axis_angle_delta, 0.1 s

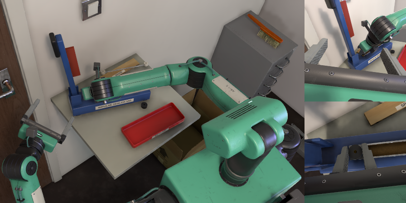R 685 105 92, 58 -9 -81, -15 -99 1, 27. L 527 315 293, 67 -74 -7, -72 -62 -31, 110. Base. Camera -94 466 1216, 45 -40 -80, -53 -84 12

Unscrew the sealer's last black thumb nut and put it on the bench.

right position: 0.0 0.0 0.0; rotation: -0.01 0.01 1.00 9.5; gripper: 0.0
left position: 0.0 0.0 0.0; rotation: 0.99 0.11 0.04 0.1
base: 0.0 0.0 0.0
